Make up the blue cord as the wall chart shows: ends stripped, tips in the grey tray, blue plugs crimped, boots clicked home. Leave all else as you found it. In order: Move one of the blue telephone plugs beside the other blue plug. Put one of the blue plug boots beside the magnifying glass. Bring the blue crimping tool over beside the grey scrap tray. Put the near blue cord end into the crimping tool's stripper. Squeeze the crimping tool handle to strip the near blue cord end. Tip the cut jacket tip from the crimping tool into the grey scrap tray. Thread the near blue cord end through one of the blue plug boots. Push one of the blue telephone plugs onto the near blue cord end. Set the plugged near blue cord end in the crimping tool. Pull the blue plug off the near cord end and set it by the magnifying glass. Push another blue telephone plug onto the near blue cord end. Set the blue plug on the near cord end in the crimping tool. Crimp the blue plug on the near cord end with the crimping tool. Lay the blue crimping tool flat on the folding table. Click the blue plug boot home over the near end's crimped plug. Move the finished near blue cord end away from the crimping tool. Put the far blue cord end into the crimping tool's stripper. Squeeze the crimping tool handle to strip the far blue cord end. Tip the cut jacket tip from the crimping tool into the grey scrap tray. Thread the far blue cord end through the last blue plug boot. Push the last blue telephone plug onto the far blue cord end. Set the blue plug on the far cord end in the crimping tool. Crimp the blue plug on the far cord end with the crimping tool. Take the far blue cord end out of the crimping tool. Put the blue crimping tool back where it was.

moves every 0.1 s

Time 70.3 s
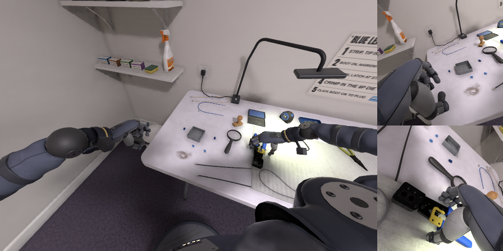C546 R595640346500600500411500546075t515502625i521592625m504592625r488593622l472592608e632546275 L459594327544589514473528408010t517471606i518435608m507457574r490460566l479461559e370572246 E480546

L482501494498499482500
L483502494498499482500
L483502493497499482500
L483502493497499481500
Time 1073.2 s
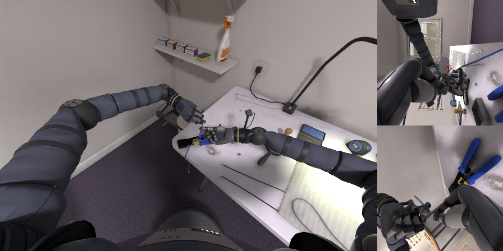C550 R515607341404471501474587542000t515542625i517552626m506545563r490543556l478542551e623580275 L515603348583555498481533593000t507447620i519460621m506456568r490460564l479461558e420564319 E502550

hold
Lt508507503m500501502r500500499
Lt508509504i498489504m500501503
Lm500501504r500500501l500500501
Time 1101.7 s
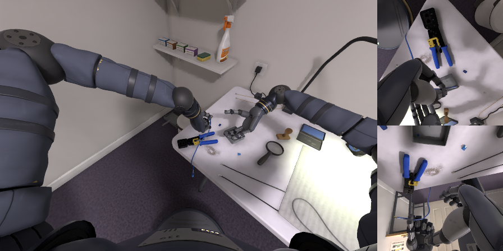C550 R541599343401508491511590457083t515497624i521596625m504594625r488594622l472594608e621563286 L522600352578537551526407527000t516459624i517446625m506454562r490457556l478458551e424524318 E502550

R495503501512487494500i500499500 L482495510504512503500e482501495
R491503502512487494500t500508501i500496501m500498500 L483495510504512502500e481503495
R488503503512487495500t500502500i500498500m500499500 L483496509504512502500
R488503504513488495500i500498500 L482496509504512502500
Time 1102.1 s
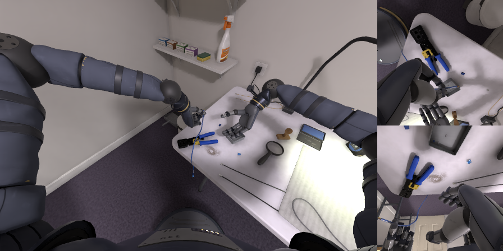C550 R538601343406519473525594478073t515503625i521592626m504592625r488593622l472594607e618561291 L515598356585537538534407515000t516459624i517446625m506454562r490457556l478458551e416525315 E502550

R488503504513488495500 L482496508504512502500
R488504503512487494500 L482497507505512503500
R488504503512487494500 L482497507505512503500
R488503503513487495500 L482496507504512502500
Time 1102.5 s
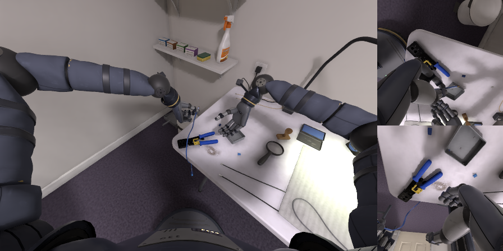C550 R533603344414533461535594502075t515502624i521592626m504592625r488593622l472594607e613560296 L507596358589538525539408502000t516459624i517446625m506454562r490457556l478458551e408529313 E502550

R488504503513487495500 L482497506504512502500
R489505503512488495500 L482497506505512502500
R489504502512488495500e491492509 L482498506505512502500
R489504502513487494500 L481498505504512503500
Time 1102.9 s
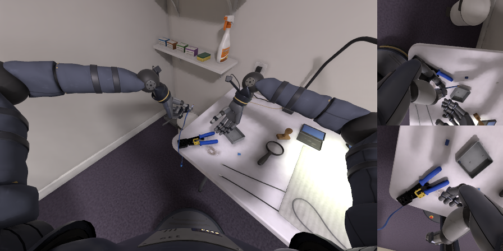C550 R529606345426547453539588527075t515502624i521592626m504592625r488593622l472594607e609557300 L499595361591539511541409489000t516459624i517446625m506454562r490457556l478458551e401533310 E502550

R488505502513487494500 L481498504504512503500
R488505502512487495500 L482498504505512502500
R489506502512487495500 L482499503504512502500
R490506502513488495500 L482499502504512502500
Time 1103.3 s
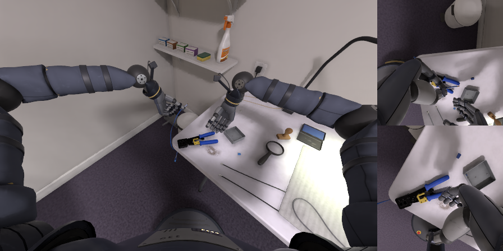C550 R525609346440562449538577550075t515502624i521592626m504592625r488593622l472594607e605556304 L491595362590543497541412476000t516459624i517446625m506454562r490457556l478458551e396536308 E502550

R489506501513488495500 L481499502505512502500
R489506501513487495500 L481499501504512503500e493501495
R489507500512487494500 L481499501504512503500e494499495
R490507500512488495500 L482500501504512502500
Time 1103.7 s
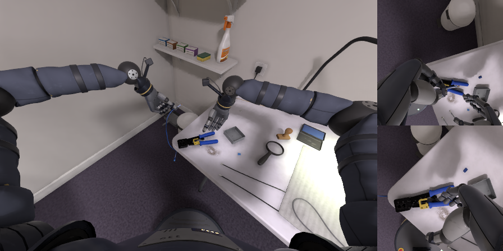C550 R520612347456576453532563571075t515502624i521592626m504592625r488593622l472594607e601555306 L482594362587547484538415463000t516459624i517446625m506454562r490457556l478458551e393537305 E502550

R491508500513487495500 L482500500504512502500
R491508500513487495500 L482500500505512503500
R490507500512488495500 L483501499505512503500
R491508500512488495500 L482501498504512502500
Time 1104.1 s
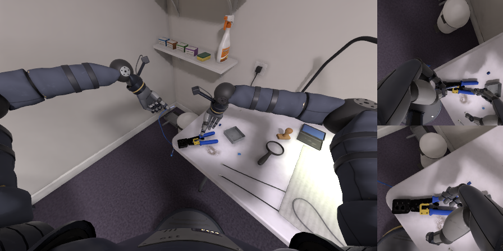C550 R517616347470587461521546586075t515502624i521592626m504592625r488593622l472594607e599554308 L474595361581551472534420450000t516459624i517446625m506454562r490457556l478458551e389539303 E502550

R491509499513487495500 L482501498504512502500
R492509499513487494500e493497504 L483501497504512502500
R492509499513487495500 L483501497504512503500
R493509498512487495500 L483502496504512503500
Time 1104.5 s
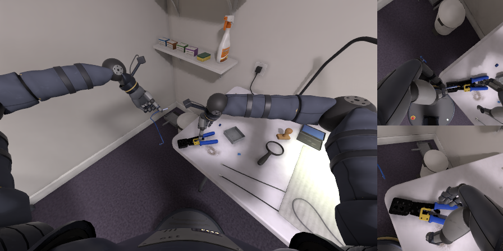C550 R514620347484595474505527596075t515502624i521592626m504592625r488593622l472594607e596554310 L466596360573556461526424440000t516459624i517446625m506454562r490457556l478458551e387540301 E502550

R493511498512487495500 L486502497504510502500
R493510499513488495500 L492501498
R494511498513488495500
R494511497512487495500 L501499500500501500500
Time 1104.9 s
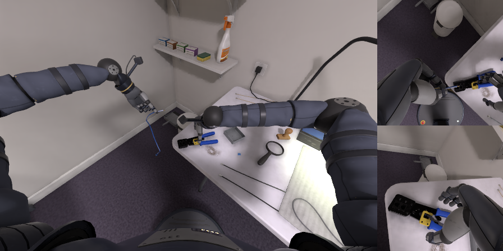C550 R511625347495600491488508599075t515502624i521592626m504592625r488593622l472594607e594556310 L462596359568559456522427435000t516459624i517446625m506454562r490457556l478458551e385541299 E502550

R496509497510489495500 L501499500
R498505499506494498500
hold
R500500500500500500500 L500500500
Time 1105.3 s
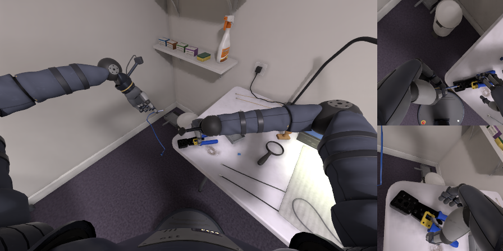C550 R510628347500600501477499597075t515502624i521592626m504592625r488593622l472594607e593558311 L462596359568559456521427435000t516459624i517446625m506454562r490457556l478458551e385541299 E502550

hold
hold
hold
hold
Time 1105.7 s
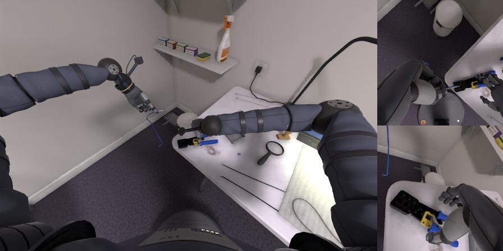C550 R510628347500600500478500597075t515502624i521592626m504592625r488593622l472594607e593558311 L462596359568559456521427435000t516459624i517446625m506454562r490457556l478458551e385541299 E502550

hold
hold
hold
hold
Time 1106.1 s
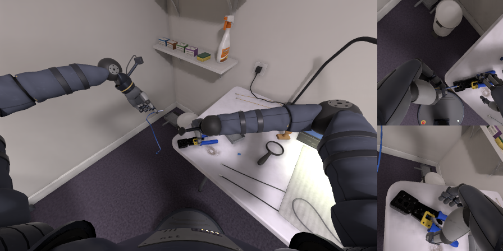C550 R510628347500600500478500597075t515502624i521592626m504592625r488593622l472594607e593558311 L462596359568559456521427435000t516459624i517446625m506454562r490457556l478458551e385541299 E502550

hold
hold
hold
hold
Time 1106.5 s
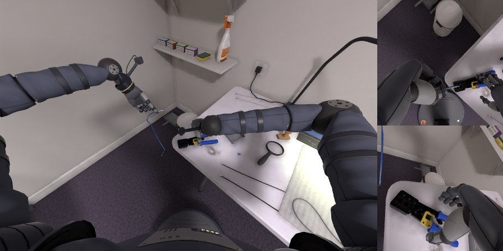C550 R510628347500600500478500597075t515502624i521592626m504592625r488593622l472594607e593558311 L462596359568559456521427435000t516459624i517446625m506454562r490457556l478458551e385541300 E502550

hold
hold
hold
hold
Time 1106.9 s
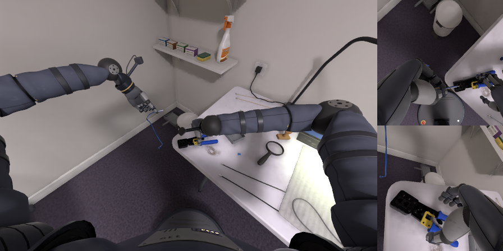C550 R510628347500600500478500597075t515502624i521592626m504592625r488593622l472594607e593558311 L462596359568559456521427435000t516459624i517446625m506454562r490457556l478458551e385541300 E502550

hold
hold
hold
hold
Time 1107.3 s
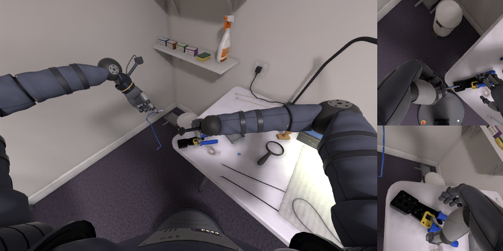C550 R510628347500600500478500597075t515502624i521592626m504592625r488593622l472594607e593558311 L462596359568559456521427435000t516459624i517446625m506454562r490457556l478458551e385541300 E502550

hold
R500505501500502500500
R499510501500503500500e495505502
R499515500e494506502
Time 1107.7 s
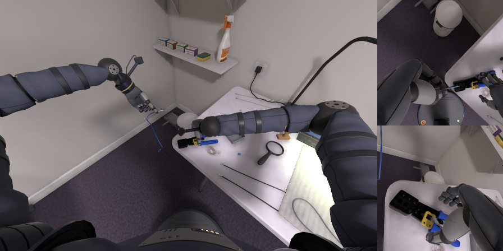C550 R510630348500600500480500598075t515502624i521592626m504592625r488593622l472594607e592559311 L462596359568559456521427435000t516459624i517446625m506454562r490457556l478458551e385541300 E502550

R499518500500501500500
R500520500
R500519500
R500511500
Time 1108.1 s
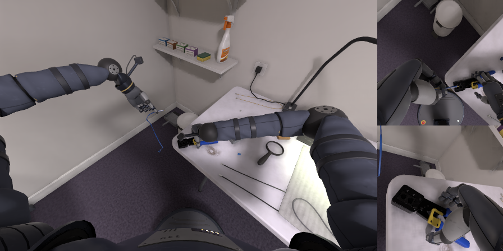C550 R510638348500600500481500598075t515502624i521592626m504592625r488593622l472594607e591564311 L462596359568559456521427435000t516459624i517446625m506454562r490457556l478458551e385541300 E502550

hold
R500500499
hold
Rt500505500i500496500m500496500r500496500l500496501
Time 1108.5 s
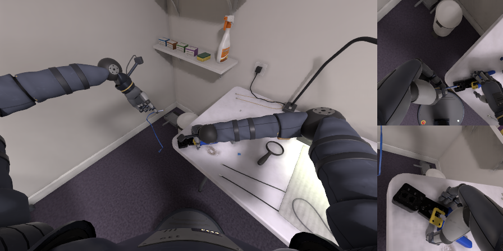C550 R510639347500600500481500598075t515502624i521592626m504592625r488593622l472594607e591564311 L462596359568559456521427435000t516459624i517446625m506454562r490457556l478458551e385541300 E502550

Rt500506500m500495500r500495500
Rt500506500i500496500m500495500r500495500l500496501 Li501509497
Rt500505500i500495500m500495500r499500500l500493501
Rt500505500m500495500r500501500l500493501
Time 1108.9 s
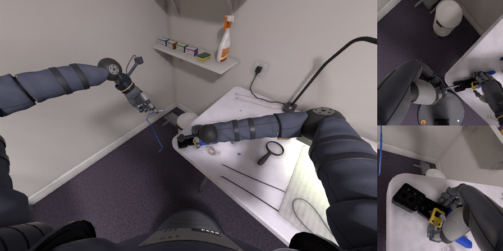C550 R510639347500600500481500598062t515508624i521586625m504586625r488589622l472587609e591564311 L462596359568559456521427435000t516458624i516446626m506454562r490457556l478458551e385541299 E502550

Rt500505500i500495500m500495500r500501500l500495500
Rt500504500i500495500m499495500l500496500
Rt500504500i500495500m499500500l500496500
Rt500504500i500495500m500501500l500495500
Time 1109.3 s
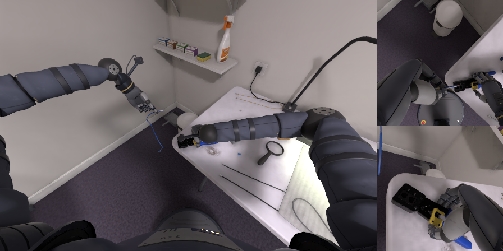C550 R510639347500600500481500598051t515514624i521580625m504581625r488590621l472580609e591564311 L462596359568559456521427435000t516458624i516446626m506455562r490457556l478458551e385541299 E502550

Rt500504500i500495500l500496500
Rt500499500i500499500l500499500
Rt500514498i500492499m500495499r500498500
Rt502529493i500484497m500491498r500496500
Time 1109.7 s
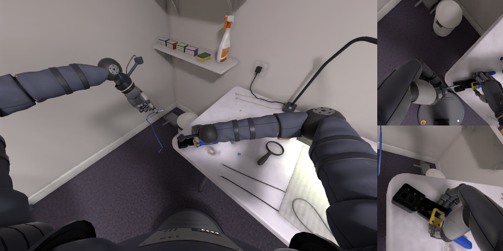C550 R510639347500600500481500598048t515516624i521578626m504581625r488590621l472577609e591564311 L462596359568559456521427435000t516458624i516446626m506455562r490457556l478458551e385541299 E502550

Rt503540487i499478495m500489498r500494500
Rt504535488i499478495m500490498r500494500
Rt504534487i499473493m500486497r500494500l500496500
Rt504531489i500472493m500485497r500494500l500495500
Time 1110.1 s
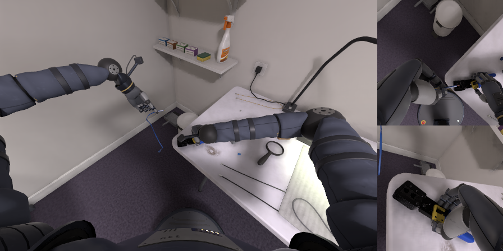C550 R510639347500600500481500598033t516528622i521576625m504577624r488583622l472576609e591565311 L462596359568559456521427435000t516458624i516446626m506455562r490457556l478458551e385541299 E502550

Ri500472492r500494500
Rt503530488
Rt503532488i499475493
hold
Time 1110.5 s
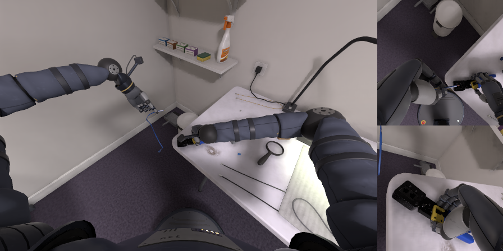C550 R510639347500600500481500598033t516526623i522574625m504575625r488581622l472573609e591565311 L462596359568559456521427435000t516458624i516446626m506455562r490457556l478458551e385541299 E502550

hold
hold
hold
hold
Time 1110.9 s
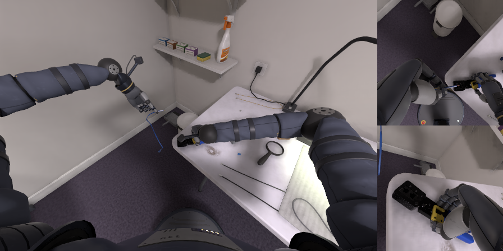C550 R510639347500600500481500598033t516526623i522574625m504575625r488581622l472572609e591564311 L462596359568559456521427435000t516458624i516446626m506454562r490457556l478458551e385541299 E502550

Lt502491497i502511496
hold
hold
hold
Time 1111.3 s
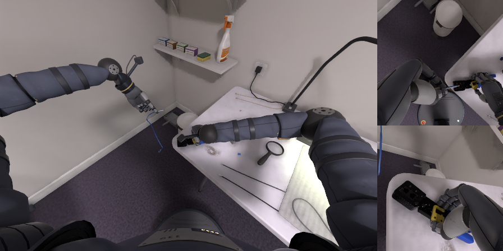C550 R510639347500600500481500598033t516526623i522574625m504575625r488581622l472572609e591564311 L462596359568559456521427435000t516459624i517446626m506454562r490457556l478458551e385541299 E502550

hold
R500494500
R500490500
R500487500t501532488m501489497r500496499
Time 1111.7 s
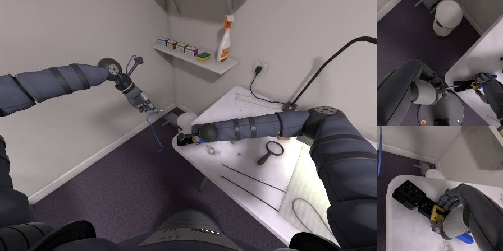C550 R510637347500600500481500598033t517526623i522574625m504575625r488580622l472572609e591564311 L462596359568559456521427435000t516459624i517446626m506454562r490457556l478458551e385541299 E502550

R500485500
R500478500e502486501
R500473500e503481501
R503473500e506482499
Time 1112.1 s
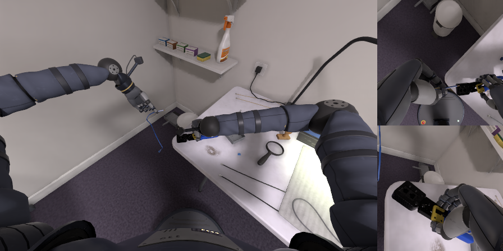C550 R510627347500600500481500598033t516526623i522574625m505575625r488580621l472572609e592558311 L462596359568559456521427435000t516459624i517446626m506455562r490457556l478458551e385541299 E502550

R508477501e508485497
R518483503500499500500e516488492
R529488505500498500500e527490485
R536492507500498500500e531492481
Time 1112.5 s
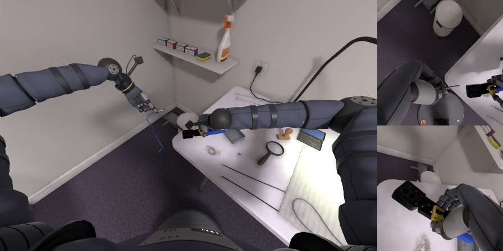C550 R519621349500600500479500598033t516526623i522574625m505575625r488580621l472572609e600553307 L462596359568559456521427435000t516459624i517446626m506455562r490457556l478458551e386541299 E502550

R539496507500498500500e530494479
R540498507500498500500e530495477
R540497507500498500500e529495476
R540497507500498500500e527496475
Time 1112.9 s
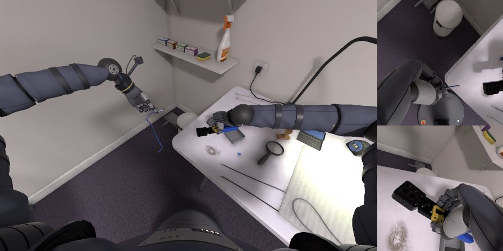C550 R537620352500600500476500597033t516526623i522574625m505575625r488580621l472572609e613551298 L462596359568559456521427435000t516459624i517446626m506454562r490457556l478458551e385541299 E502550

R540496507500498500500e524495475 Le500500500
R541496507500498500500e522495475 Le500502500
R540497507e518496477
R540497508500499500500e518496476
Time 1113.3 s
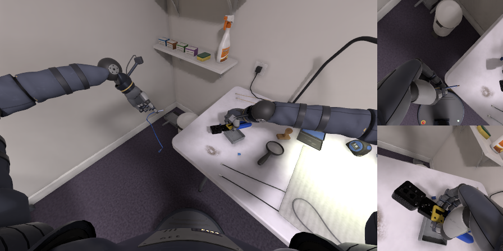C550 R554619356500600500474500596033t516526623i522574625m505575625r488580621l472572609e622549287 L462596359568559456521427435000t516459624i517446626m506455562r490457556l478458551e385542299 E502550

R540497507500498500500e514496479
R540497507500498500500
R537496507501498500500
R523497504
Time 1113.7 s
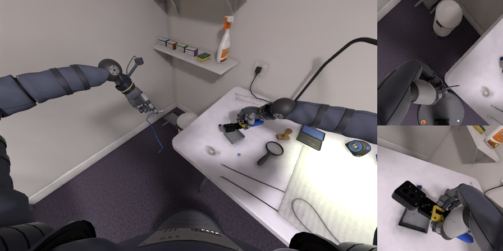C550 R571619359500600501471499596033t516526623i522574625m505575625r488580621l472572609e628548278 L462597359568559456521427435000t516459624i517446626m506455562r490457556l478458551e385542299 E502550

R508498501
hold
hold
hold
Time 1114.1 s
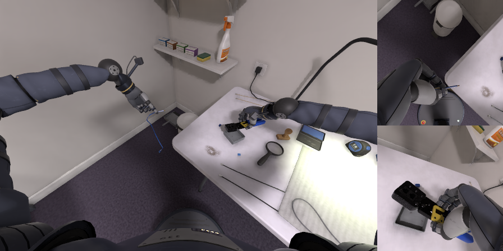C550 R571619359500600501471499596033t516526623i522574625m505575625r488580621l472572609e629548276 L462597359568559456521427435000t516459624i517446626m506455562r490457556l478458551e385542299 E502550

hold
R497498499502500492500
R495497498504500485500
R493495498505500482500
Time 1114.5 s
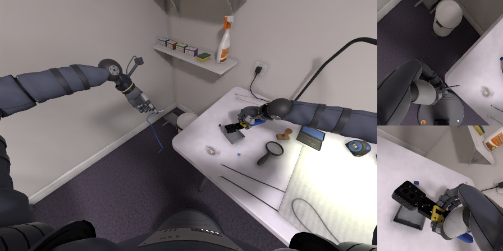C550 R571619359514599504471500596033t516526623i522574625m505575625r488580621l472572609e627548279 L462597359568559456521427435000t516459624i517446626m506454562r490457556l478458551e385542299 E502550

R493496498505500482500
R494496498506500483500e487496518
R495497498506500483500e487494518
R495496498505499483500
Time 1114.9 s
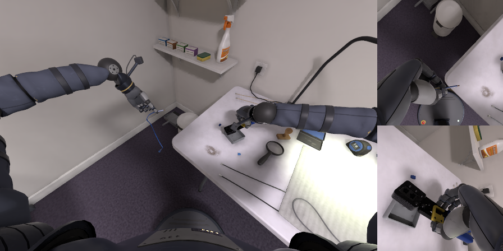C550 R569617358539591513471499596033t516526623i522574625m505575625r488580621l472572609e622546286 L462596359568559456521427435000t516459624i517446626m506455562r490457556l478458551e385542299 E502550

R494497498504499484500
R494498498504500485500
R495498498504500486500
R496498498504500488500
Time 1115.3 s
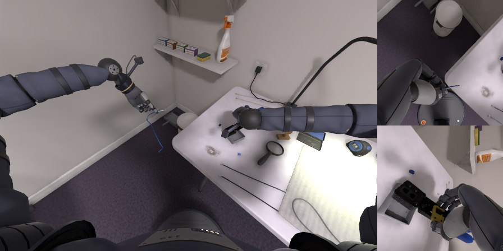C550 R568616358558579518470500595033t516526623i522574625m505575625r488580621l472572609e616546294 L462597359568559456521427435000t516459624i517446626m506455562r490457556l478458551e385541299 E502550

R496498499504500490500
R497498499502500494500
R499499499
R500499499500500499500
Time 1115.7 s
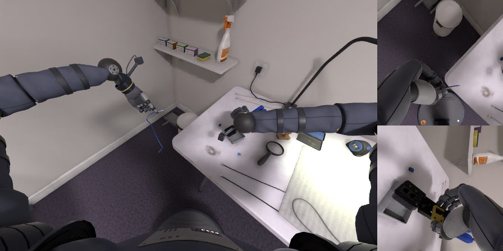C550 R567615358564574520470500595033t516526623i522574625m505575625r488580621l472572609e613546297 L462597359568559456521427435000t516459624i517446626m506455562r490457556l478458551e385541299 E502550

hold
Rt502532488i498475493r501496500
hold
R500499500
